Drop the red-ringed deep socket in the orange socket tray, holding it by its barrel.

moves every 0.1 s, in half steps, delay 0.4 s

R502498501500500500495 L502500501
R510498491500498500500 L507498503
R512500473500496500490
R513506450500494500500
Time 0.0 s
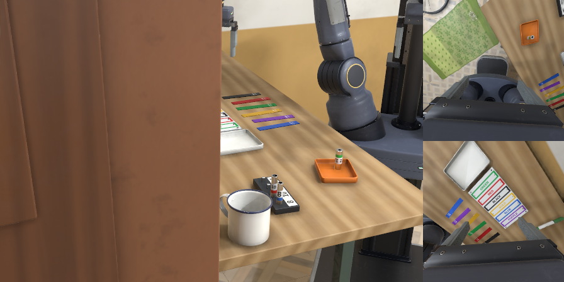C525 R501620645500600500405500530110e576558671 L626605584500600500405500530110e698556616

R521508430500490500485 L500500500
R527508414500488500500
R531508403500486500495
R533510402500486500500
R533510402498486500495
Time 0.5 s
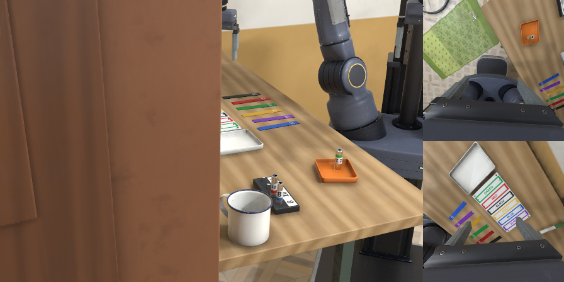C525 R504621637500600500403500526095e575559670 L627605584500600500404500530110e698556616

R532510400498486500500
R532510400500488500495
R534510400500486500500
R532510400498486500494
R532510400498486500500
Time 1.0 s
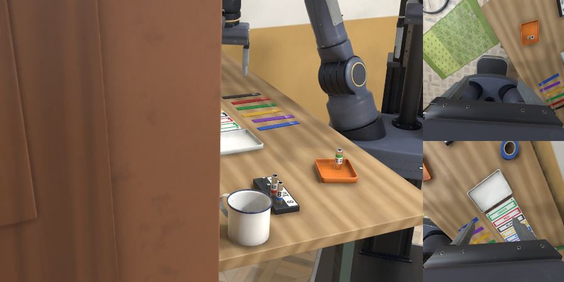C525 R512624610500600500401500513085e568560665 L627605584500600500404500530110e698556616

R534510400498486500495
R533508402498486500500
R532508400500486500495
R532510398500486500500
R532512400498486500495
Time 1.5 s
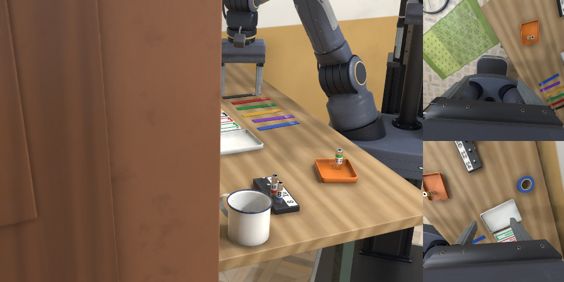C525 R520627581500600500400500500069e559564651 L627605584500600500404500530110e698556616

R533514402498486500500
R531518403498486500495
R531524404498486500500
R529530413500488502495
R525534429500490502500
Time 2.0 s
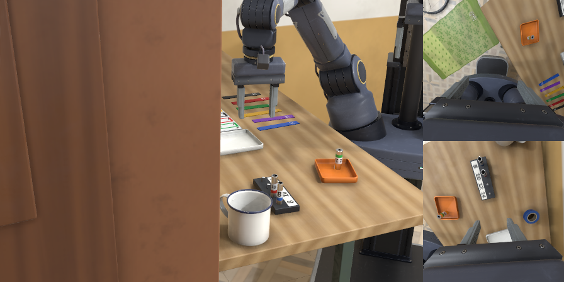C525 R528630553500600500401500486059e554572629 L627605584500600500404500530110e698556616

R518538446498492500495
R509536469498494500500
R505530487
R503518495
hold
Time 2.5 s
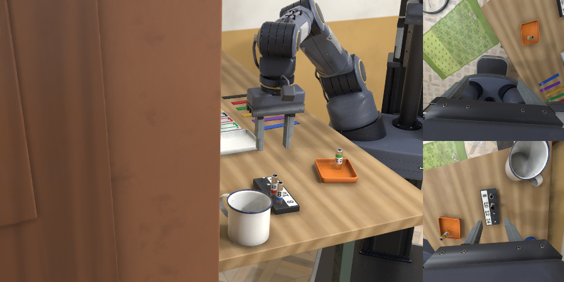C525 R535639529500600501403500475044e557587605 L627605584500600500404500530110e698556616

hold
hold
hold
R501498504
R501496504
R503496503
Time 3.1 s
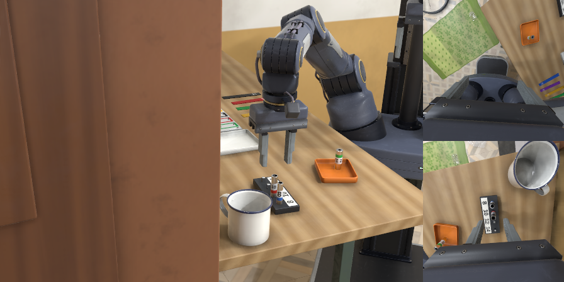C525 R536644526500600500404500473044e558591601 L627605584500600500404500530110e698556616

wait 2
R500500502
R502512501
R502526501
R502540501
R502548501
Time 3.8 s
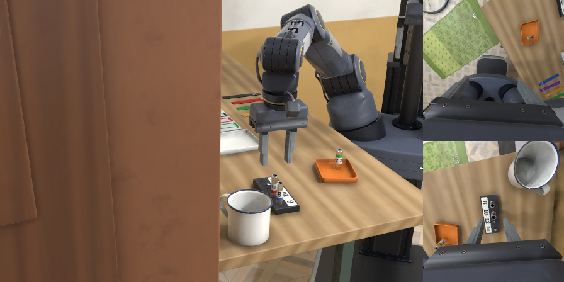C525 R536644526500600500404500473044e557590602 L627605584500600500404500530110e698556616

R502550501
R502542501498500499460
R502532501498500499460
R502520500500500500460
R502508500500500500460
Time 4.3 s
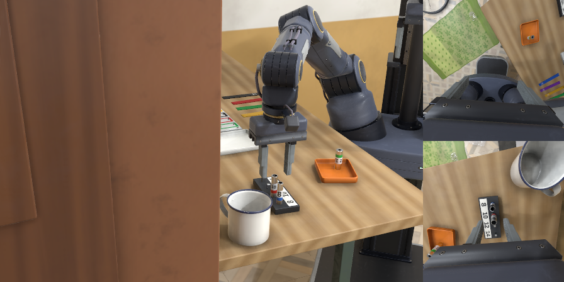C525 R536653526500600500404500473044e556591602 L627605584500600500404500530110e698556616

R502500501500500500473
hold
hold
hold
hold
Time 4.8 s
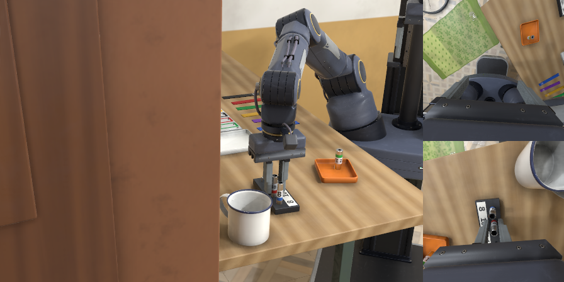C525 R536661526500600500404500473014e555593602 L627605584500600500404500530110e698556616

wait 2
R503494503
R503484503
R503472503
R502462501
R502460501
R502466501
R502474501
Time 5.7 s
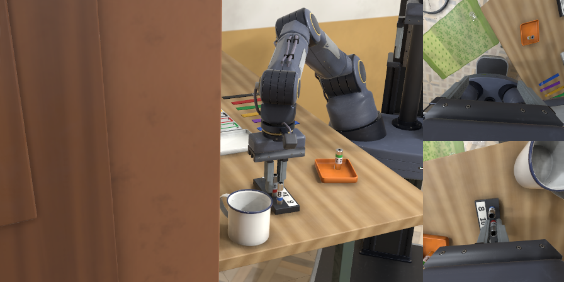C525 R536660526500600500404500473013e555592602 L627605584500600500404500530110e698556616

R500486502
hold
hold
R502498501
hold
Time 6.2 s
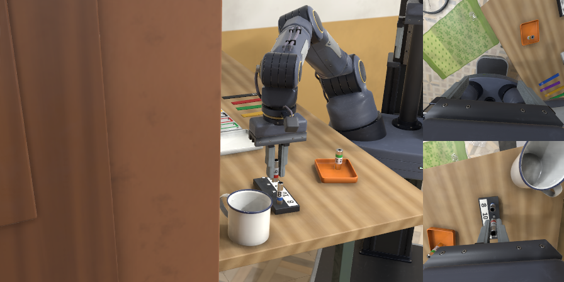C525 R536651526500600500404500473013e556591602 L627605584500600500405500530110e698556616

hold
R510486508
R520476516e500482516
R539474528e501466533
R557480540e506452544
R573484551e512446553
R579490556
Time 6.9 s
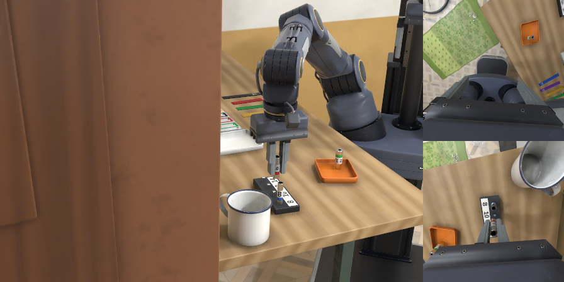C525 R538649527500600500404500473013e556590603 L627605584500600500404500530110e698556616

R581496559
R581498557
R576500554
R571502551500500500500
R557506542
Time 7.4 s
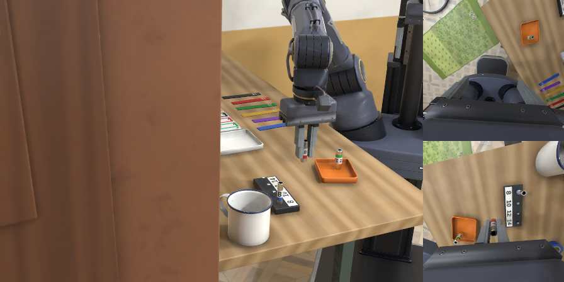C525 R555646539500600499404500473013e559577615 L627605584500600500404500530110e698556616

R545510533
R529512520
R519512512
R508506506
hold
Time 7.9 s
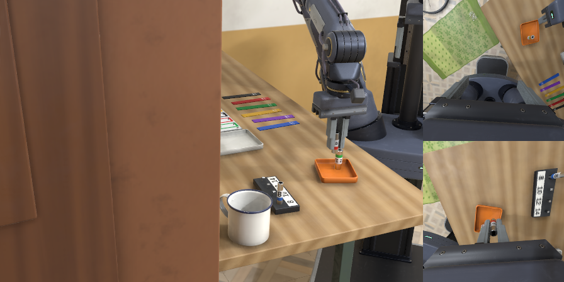C525 R574647552500600499404500474013e563568627 L627605584500600500404500530110e698556616

R500498502
hold
R502500501
R502510501500498502500
R500524500
R500538500
R500544502
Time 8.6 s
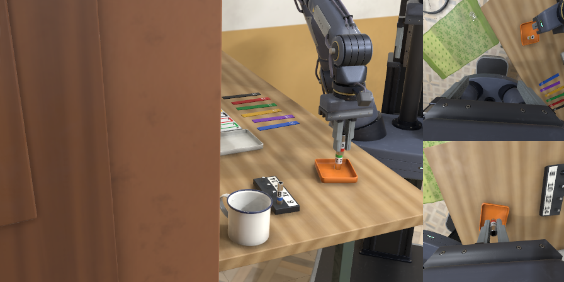C525 R577650554500600500404500474013e564567628 L627605584500600500404500530110e698556616

R500540502
R500532502
R502522501
R502516501500500500518
R500508502
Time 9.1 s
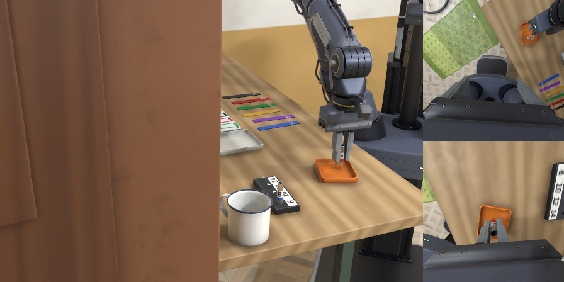C525 R577657554499600500404499473013e564569625 L627605584500600500404500530110e698556616

R500504502
hold
hold
hold
hold
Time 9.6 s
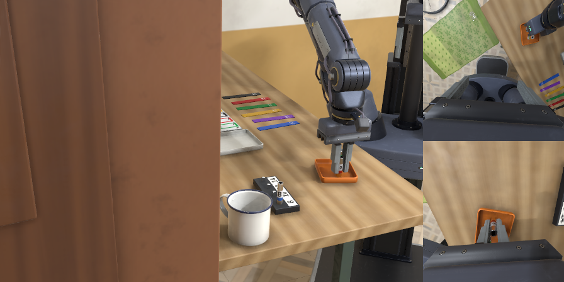C525 R577664554499600500404499473013e563570623 L627605584500600500404500530110e698556616

hold
R500484502
R500466502
R502446501
R502434501
R500426502
R500428502
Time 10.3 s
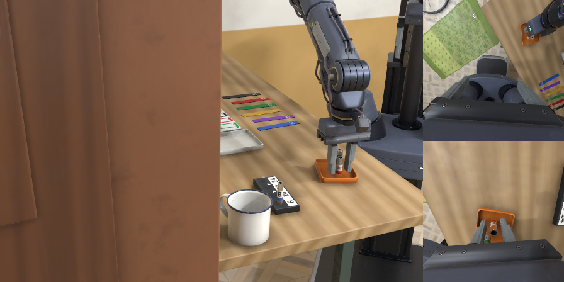C525 R577663554499600500404499473031e563570623 L627605584500600500404500530110e698556616

R502436500
R500448500
R500464502
R500476502
R502486501
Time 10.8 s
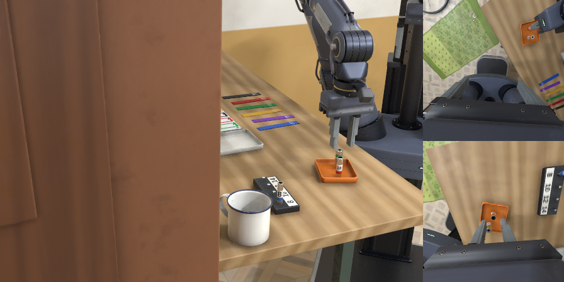C525 R577646554499600500404500473031e565567629 L627605584500600500404500530110e698556616

hold
hold
hold
hold
hold
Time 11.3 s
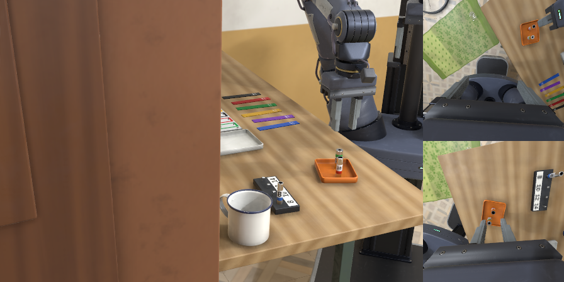C525 R577636554499600500404500473031e566566630 L627605584500600500404500530110e698556616

R500498502
hold
hold
hold
hold
